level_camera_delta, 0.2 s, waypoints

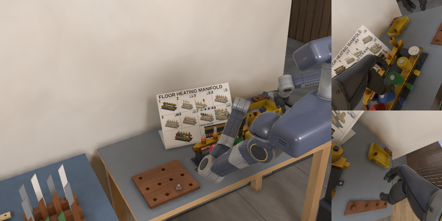R 544 950 1564, 27 96 1, -7 1 100, 40, tips 15 19 124, 24 74 125, 6 74 125, -10 40 66, -21 39 60. L 292 964 1398, 0 100 0, -5 0 -100, 52, tips 15 -13 124, 24 -81 125, 7 -80 126, -10 -40 66, -22 -39 60. Base. Camera 1129, -3 51 86, 100 7 0

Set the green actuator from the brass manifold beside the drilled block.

R500500500500500500500t500500500i501501500m499500500r500500500l500500500 L500508500t500500500i500500500m500500500r500500500l500500500 B500500500
